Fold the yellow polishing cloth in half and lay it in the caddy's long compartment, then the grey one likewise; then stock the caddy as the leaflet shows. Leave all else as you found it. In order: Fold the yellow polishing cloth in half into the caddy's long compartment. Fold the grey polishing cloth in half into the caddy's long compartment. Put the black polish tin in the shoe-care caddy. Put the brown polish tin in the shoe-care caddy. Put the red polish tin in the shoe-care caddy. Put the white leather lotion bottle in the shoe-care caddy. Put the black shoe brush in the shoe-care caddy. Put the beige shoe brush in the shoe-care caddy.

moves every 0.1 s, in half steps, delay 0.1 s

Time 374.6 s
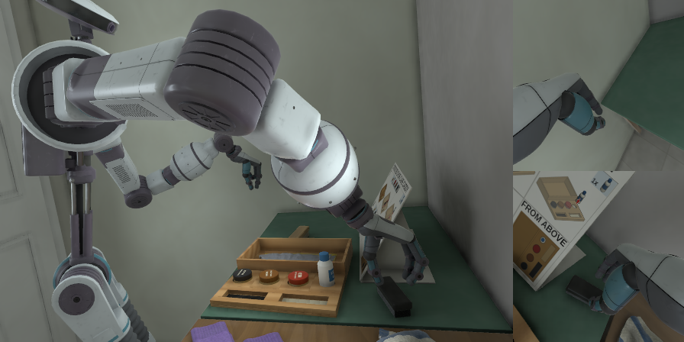C508 R568604444500600499600500502047t521524653i530592654m505592655e493488359 L487574638500600500424500435000t522456653i525428655m508446593e360561623

hold
hold
R498504500
R498508502
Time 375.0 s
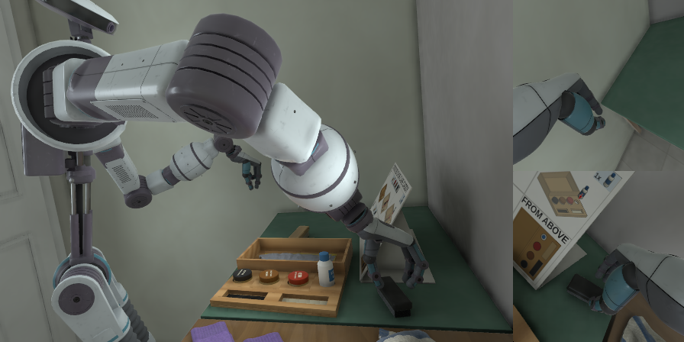C508 R568605444501600499600500502047t521524653i530592654m505592655e493488359 L487574638500600500424500435000t522456653i525428655m508446593e360561623

R498510502
R498510500
R498512500
R498512500
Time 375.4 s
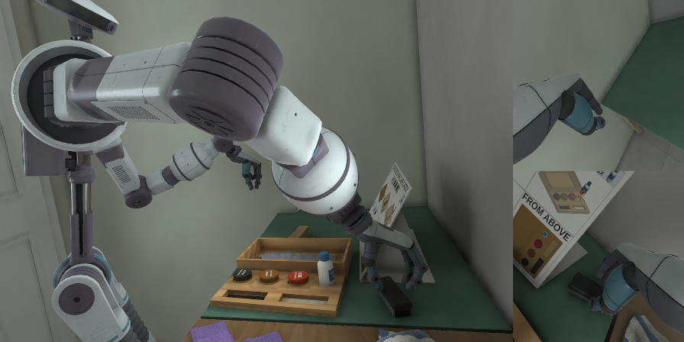C508 R567607444500600499600500502047t521524653i530592654m505592655e494489359 L487574638500600500424500435000t522456653i525428655m508446593e360562623

R500512500
R500512500
R500512502
hold
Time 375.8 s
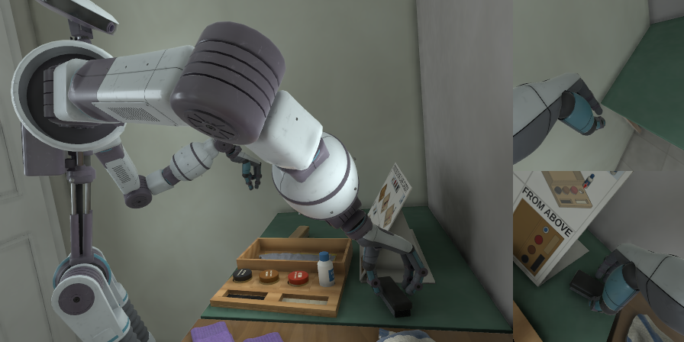C508 R567610444500600499600500502048t521524653i530592654m505592655e494490360 L487574638500600500424500435000t522456653i525428655m508446593e360561623

R502502500
hold
hold
hold
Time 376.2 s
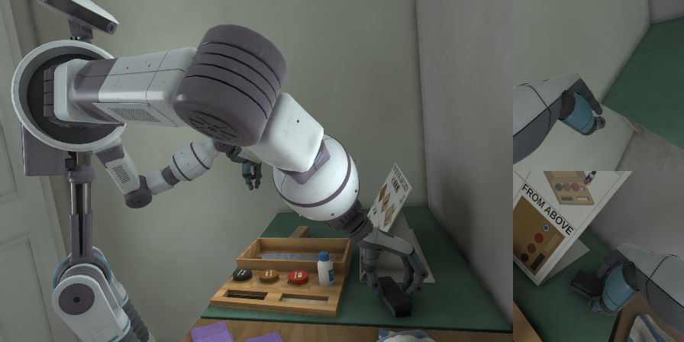C508 R567611444500600499600500502048t521524653i530592654m505592655e494490360 L487574638500600500424500435000t522456653i525428655m508446593e360561623

Rt500501500m500499500
Rt500505500i500496500m500496500
Rm500495500
Rt500500501i500496500m500495500
Rt500498500i500496500m500496500
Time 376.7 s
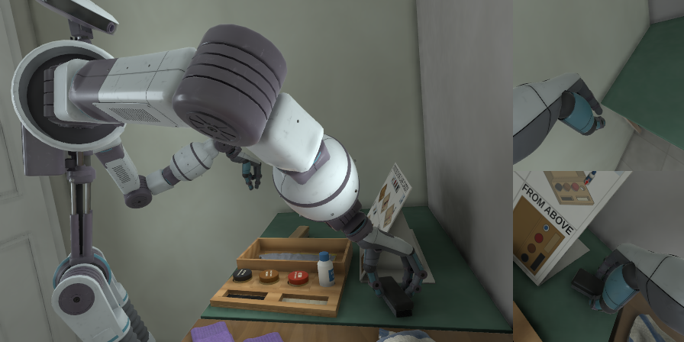C508 R567611444500600499600500502041t521527653i530588654m506588655e494490360 L487574638500600500424500435000t522456653i525428655m508446593e360561623

Rt500505499m500499499
Rt501514497i500493498m500497498
Rt502522495i500489497m500495498
hold
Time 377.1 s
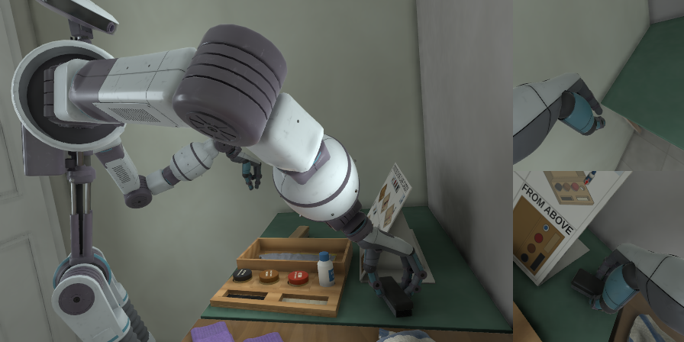C508 R567611444500600499600500502038t521529653i530586654m505587654e494490360 L487574638500600500424500435000t522456653i525428655m508446593e360562623

Ri500487497m501493498
hold
Ri500488497
Rt501518496
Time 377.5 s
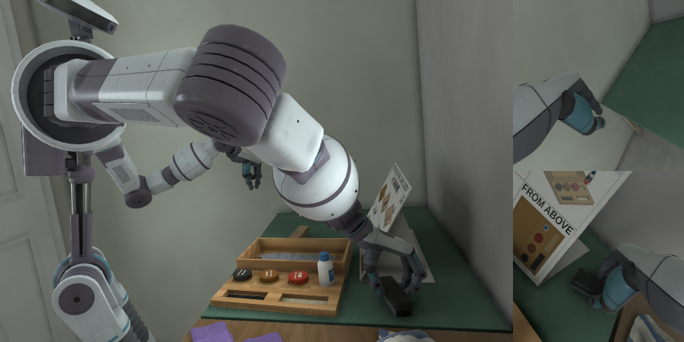C508 R567611444500600499600500502037t521529653i530586654m506586654e494490360 L487574638500600500424500435000t522456653i525428655m508446593e360561623

hold
R498490500
R498476500500498500500
R496450500500494500500
R490426499500488500500t502517497i499489498e474466469
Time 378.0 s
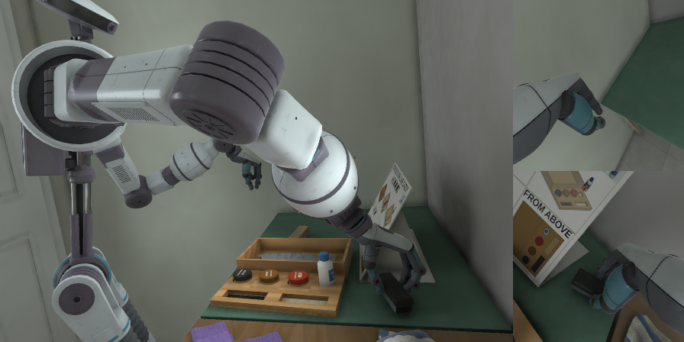C508 R567605444501600499600499504037t521529653i530586654m506586654e492488358 L487574638500600500424500435000t522456653i525428655m508446593e360562623

R461430495500480500500e459466457
R425452493500470502500m500494499
R400480490500466502500t502516497i500489498
R394494489500466500500t501515497i500490498
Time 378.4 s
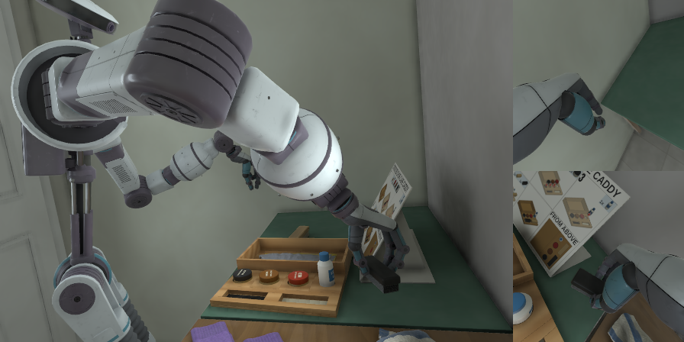C508 R553594443501600499597499523037t521529653i530586654m506586654e481483347 L487574638500600500424500435000t522456653i525428655m508446593e360561622

R390502489500466500500t501514498i500491498m500495499
R390502493500464502500t501512498i500492498
R389502499500464502500m500496499
R390502505500464502500t501511498i500493499
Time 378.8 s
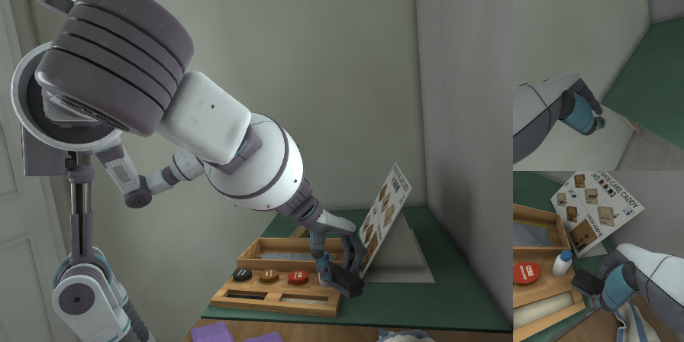C508 R533594442501600499589499545037t521528653i530586654m506586655e470483339 L487574638500600500424500435000t522456653i525428655m508446593e360561622

R391502515500464502500t501510498i499494499
R394502523500462502500m500497499
R397504533500462502500t501509498i500494498
R400504542500462502500
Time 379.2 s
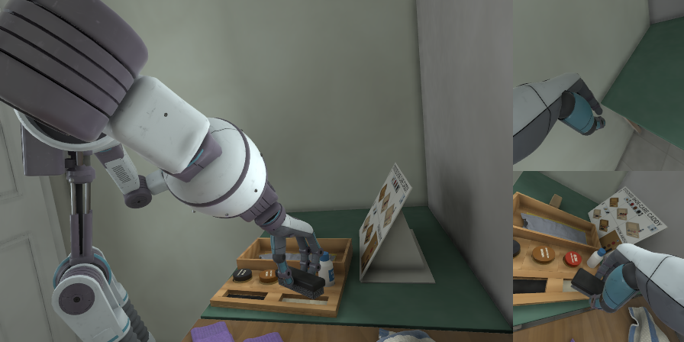C508 R507594446502600499572499570038t522528653i530586655m506586655e458482333 L487574638500600500424500435000t522456653i525428655m508446593e360561623

R404502552500462504500
R408502559500462504500t501511498
R411504563500462502500t501514497i499492498m500496498
R411506563500464502500
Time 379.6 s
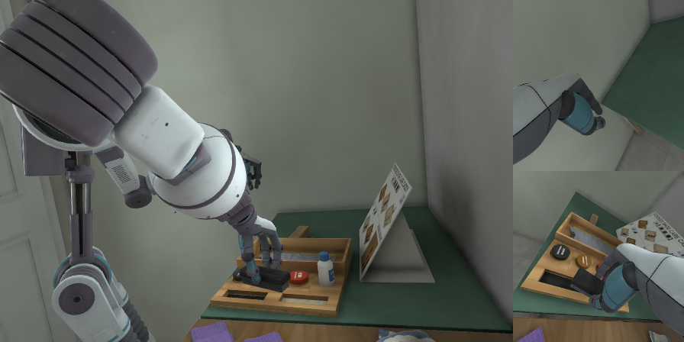C508 R487594459501600500549500587038t522528653i530586654m506586654e463484335 L487574638500600500424500435000t522456653i525428655m508446593e360561623

R429522549500472502500t501515497i500490498m500494498
R455546532500480502500t501516497m500494499e555524536
R480548517
R495532505
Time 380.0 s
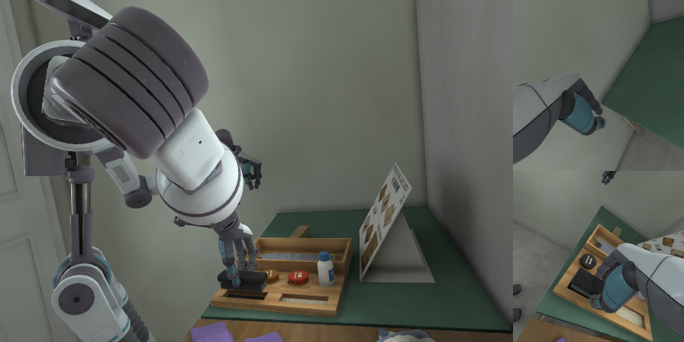C508 R476602466501600500535500594037t522528653i530586654m506586654e474490342 L487574638499600500424500435000t522456653i525428655m508446593e360562623

R498514500
R500506498500500500500t500514497i499491498
hold
hold
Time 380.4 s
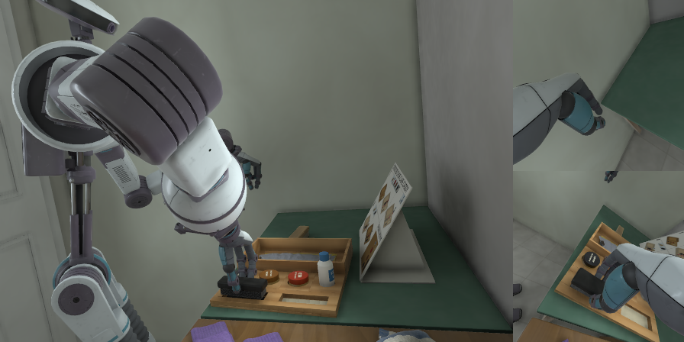C508 R475604466500600500535500594037t522528653i530586654m506586655e475490343 L487574638500600500424500435000t522456653i525428655m508446593e360562623

Rt501513498m500495499
hold
R498500502500498498500i500492499
R499500506497496490500t500513498
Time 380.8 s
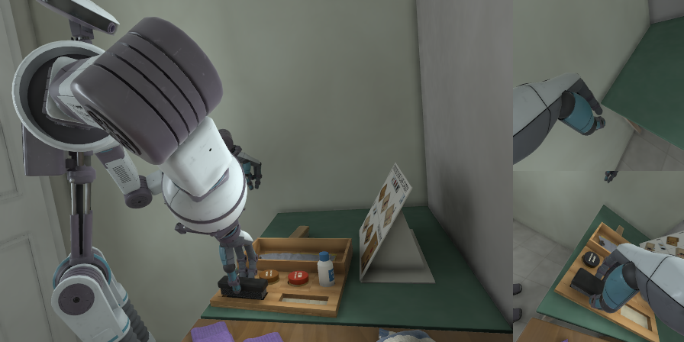C508 R476604466501600500534500594037t521528653i529586654m505586655e475491343 L487574638500600500424500435000t522456653i525428655m508446593e360562623

R499500510494494485500t500512498
R499504508497496488500t500511498i500493499m501496499
R498508504t500510498i500494499
R498510500t500508499i500495499m500497499
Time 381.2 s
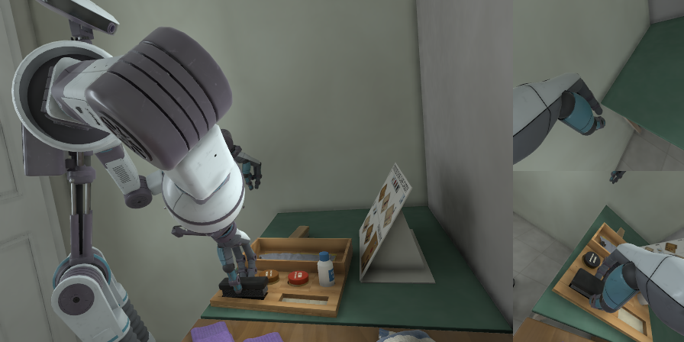C508 R476605468509600498532500595038t521528653i530586655m506586655e477493345 L487574638500600500424500435000t522456653i525428655m508446593e360562623

R496508500i500496499
R492504503t500507499
R492502503
R494502501
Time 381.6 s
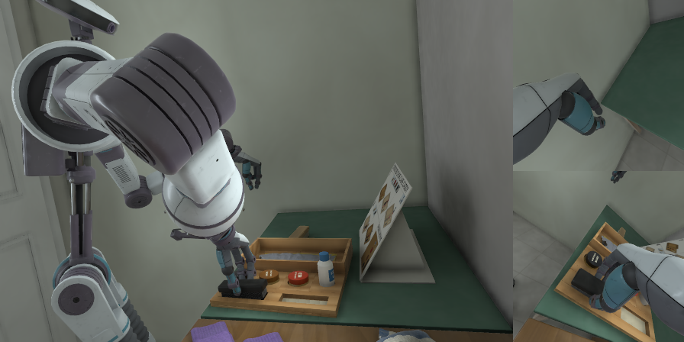C508 R475606468509600498532499595038t521527654i530586655m505586655e478494346 L487574638500600500424500435000t522456653i525428655m508446593e360562623

R498504500500500504500
R502508500501500508500
R506510499503500510500
R506510497503500510500
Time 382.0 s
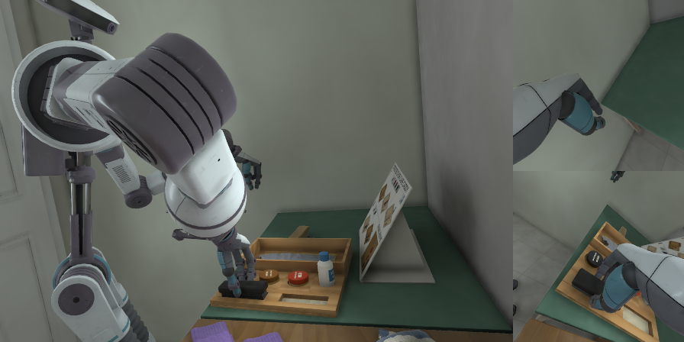C508 R475608468504600499532500595038t520527654i530586655m505586655e478494346 L487574638500600500424500435000t522456653i525428655m508446593e360562623

R506508497503500508500
R506506499
hold
Rt501509498i500495499
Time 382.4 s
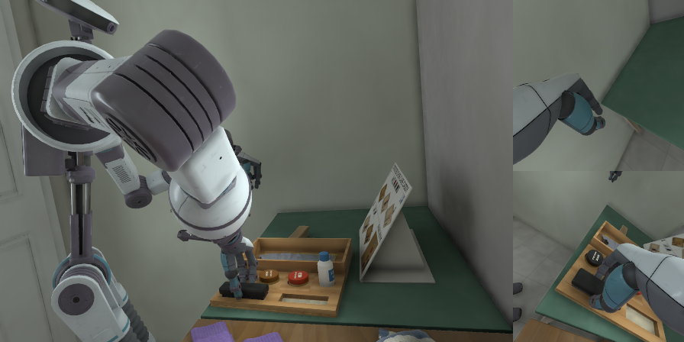C508 R476609468501600500532500595038t521527654i530586655m505586655e478493346 L487574638500600500424500435000t522456653i525428655m508446593e360562623

hold
R500500500
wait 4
Rt500505499i500497499m500499499
Rt500499500i500499500m500499500
Ri500501500m500501500
hold
Rt500499500i500502500m500502500
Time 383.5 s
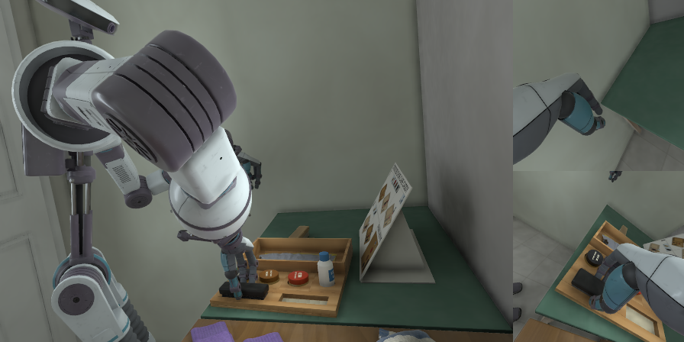C508 R476608468501600500532500595042t521525653i530588655m505587655e478493346 L487574638500600500424500435000t522456653i525428655m508446593e360562623

Rm500502500
Rt500498500i500503500m500503500
hold
Rt501500500m500502500
hold
Rt500501500
Rt500501500
hold
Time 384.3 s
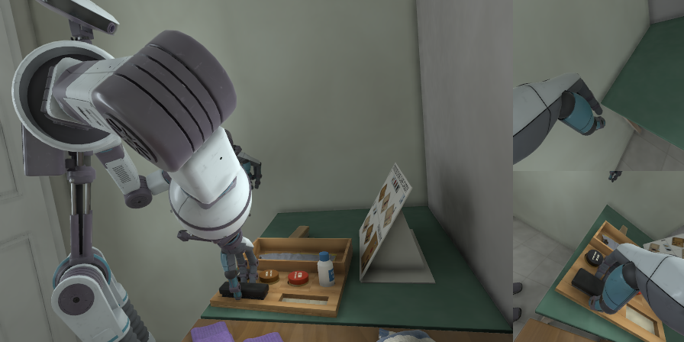C508 R476609468501600500532500595045t521525653i530590655m505590655e478493346 L487574638500600500424500435000t522456653i525428655m508446593e360562623

hold
R502488500500502500500t500499500i500502500m501502500
R502474500500506500500
R505450509500512500500
R511436521500520500500t500499500
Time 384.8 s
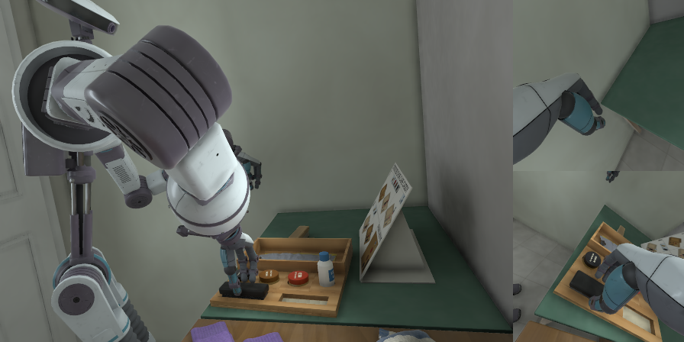C508 R476605468501600500535500594047t521524653i530592655m506592655e477492345 L487574638500600500424500435000t522456653i525428655m508446593e360562623

R524450545500528500500
R534478566500534500500
R540494578500538500500e584540578
R542498580500538500500
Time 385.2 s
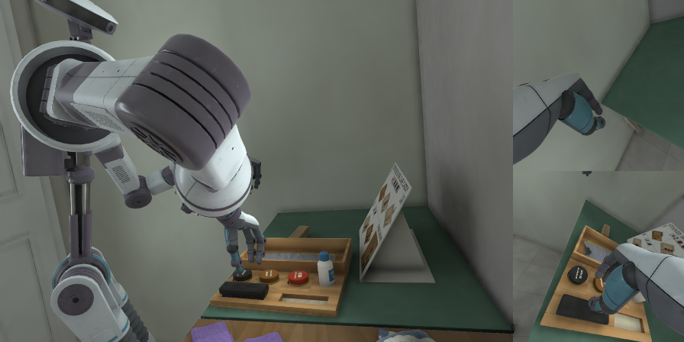C508 R481596479500600500555500584048t521524653i530592655m506592655e482494349 L487574638500600500424500435000t522456653i525428655m508446593e360562623

R542498580500538498500
R540500578500538498500
R538500580500536498500e565546601
R540500580500536498500e559542606
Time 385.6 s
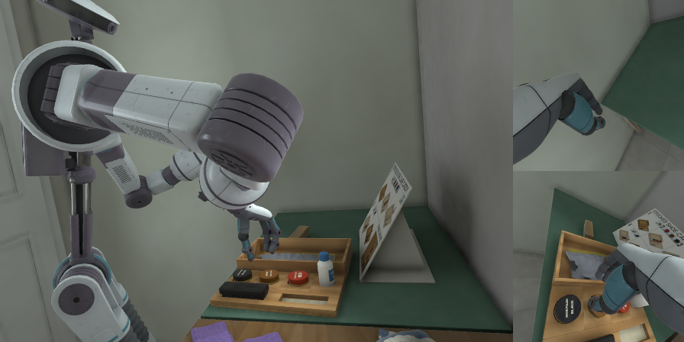C508 R491596497500600500578500562048t521524653i530592655m506592655e502506374 L487574638500600500424500435000t522456653i525428655m508446593e360562623

R542500580500538498500e551542607
R542502580500538500500e543542608
R540500580500536498500e537538608
R540500580500536498500e531536609
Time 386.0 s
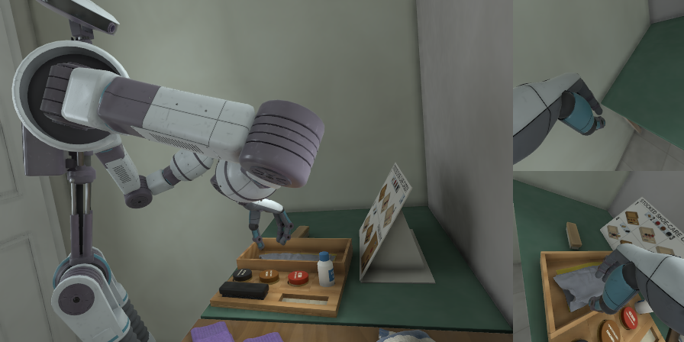C508 R500596514499600500592501538048t521524653i530592655m506592655e512514397 L487574638500600500424500435000t522456653i525428655m508446593e360562623

R540500580500538498500e525536608
R540502580500538498500e519534607
R540500580500538498500e513532605
R540500578500536498500e507528604
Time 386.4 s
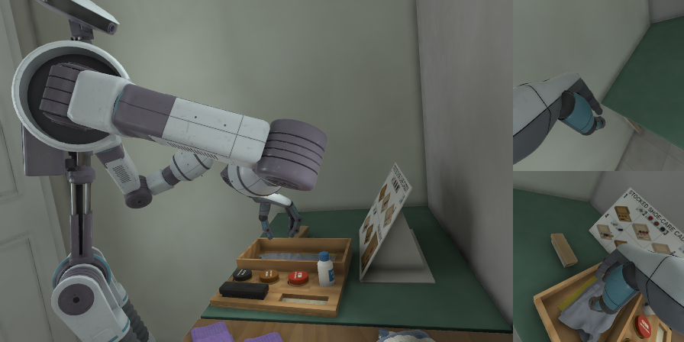C508 R509596532500600500599500510048t521524653i530592655m506592655e516521419 L487574638500600500424500435000t522456653i525428655m508446593e360562623

R540500578500536498500e502528602
R540500578500536498500e498526603
R540500578500538498500e494522601
R540500578500538498500e490518602
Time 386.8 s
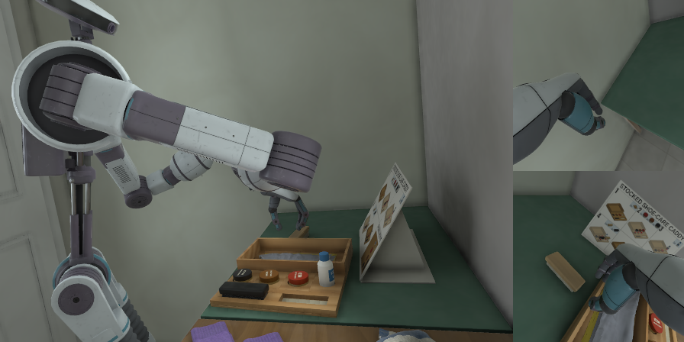C508 R517596546500600500599500486048t521524653i530592655m506592655e516526436 L487574638500600500424500435000t522456653i525428655m508446593e360562623

R540500580500536498500e484516601
R537510574500534500500e479518597
R529530555502526498500e479520573
R518550534502516498500e479524547
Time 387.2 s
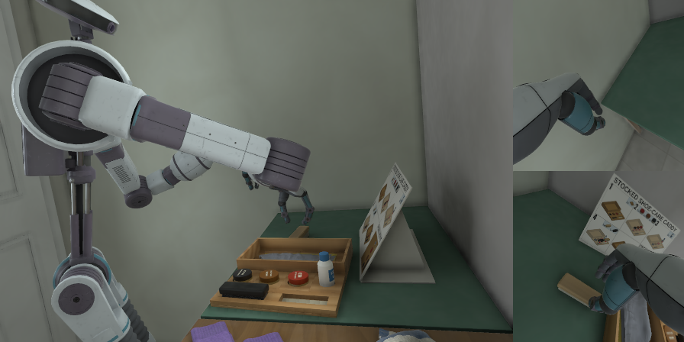C508 R526598564499600500591501459048t521524653i530592655m506592655e511531461 L487574638500600500424500435000t522456653i525428655m508446593e360562623

R510544513
R504526502500502498500
R500512498
R498506500
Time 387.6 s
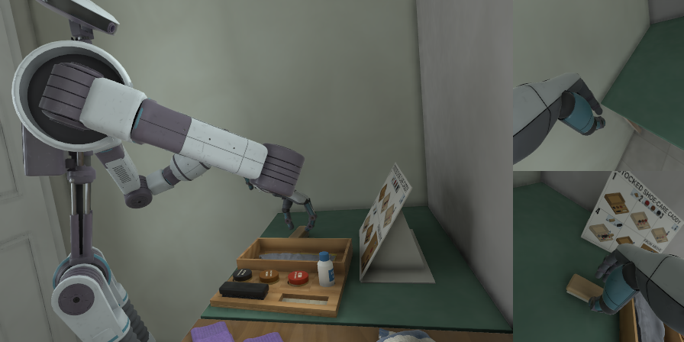C508 R527605565500600500589500455048t521524653i530592655m506592655e509534465 L487574638500600500424500435000t522456653i525428655m508446593e360562623

hold
hold
hold
R502504500500498500500
R502508502500496500500
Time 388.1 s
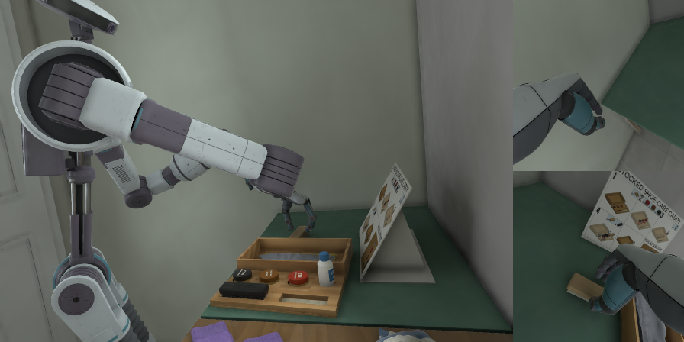C508 R527605566500600500590500456048t521524653i530592655m506592655e509534465 L487574638500600500424500435000t522456653i525428655m508446593e360562623

R502512504500496500500
R502512504
R502510502502498500500
R500510500
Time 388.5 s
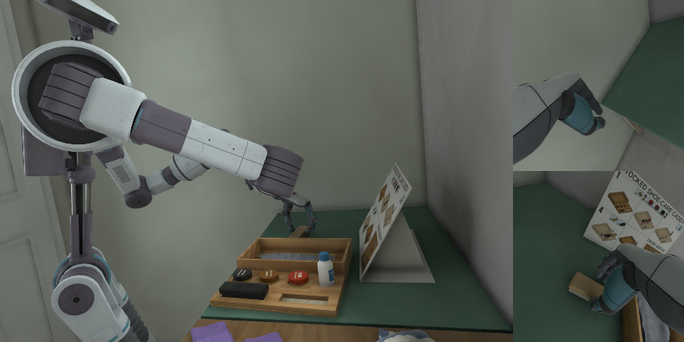C508 R527608566500600500591500458049t521523653i530592655m506592655e509535465 L487574638500600500424500435000t522456653i525428655m508446593e360562623

R500512498
R500512500
R500510500
hold
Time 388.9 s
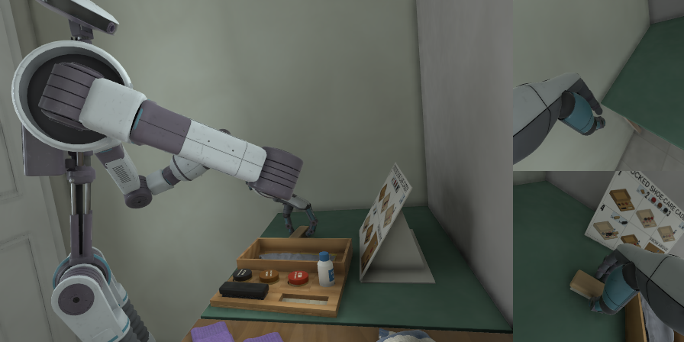C508 R527610566500600501591500458049t521523653i530592655m506592655e508536464 L487574638500600500424500435000t522456653i525428655m508446593e360562623

R500502500
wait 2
Rt500503500i500497500m500497500
Rt500506500i500495500m500495500
Ri500495500m500495500
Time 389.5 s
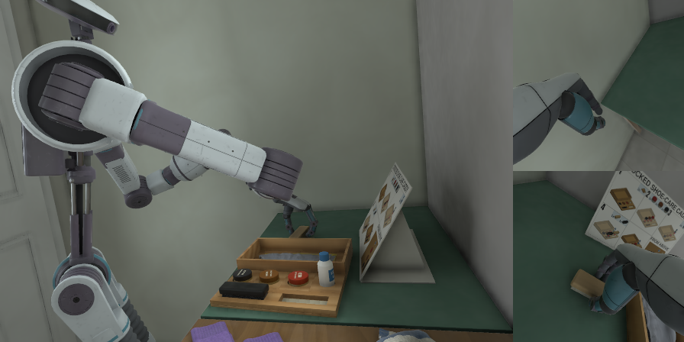C508 R527611566500600501591500458046t521524653i530591655m506591655e508536464 L487574638500600500424500435000t522456653i525428655m508446593e360562623

Rt500499500i500495500m500495500
Rt500503499i500498499m500499499
Rt501511498i500494499m500498499
Rt502520495i500491497m500496498
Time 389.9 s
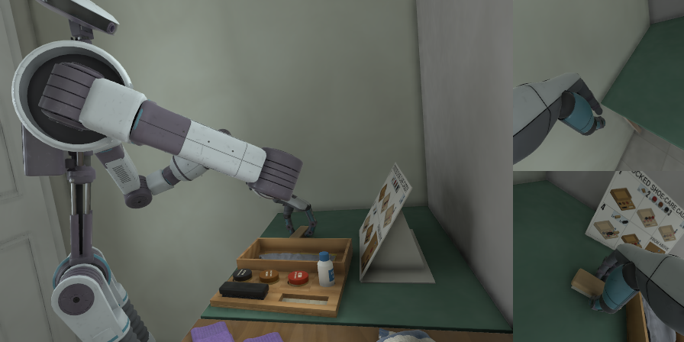C508 R527611566500600501591500458040t521526653i530587654m506587654e508536464 L487574638500600500424500435000t522456653i525428655m508446593e360562623

Rt502521495i500489497m500495498
Ri499487497m500493498
Rt501518496
hold
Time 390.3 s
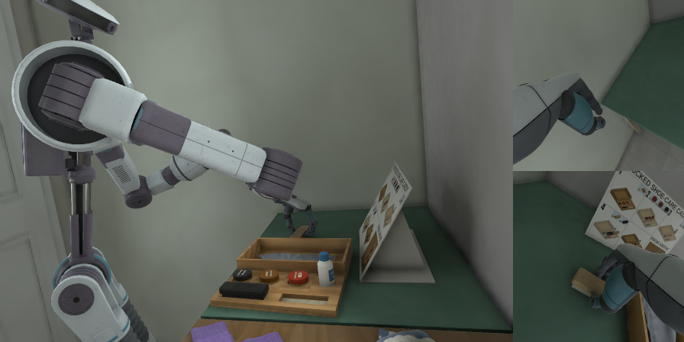C508 R527611566500600501591500458037t522530653i530587654m506587654e508536464 L487574638500600500424500435000t522456653i525428655m508446593e360562623

hold
R500486500500498500500
R500468500t501517496i500488497e512482499
R500442500500496500500i500489498e518468496
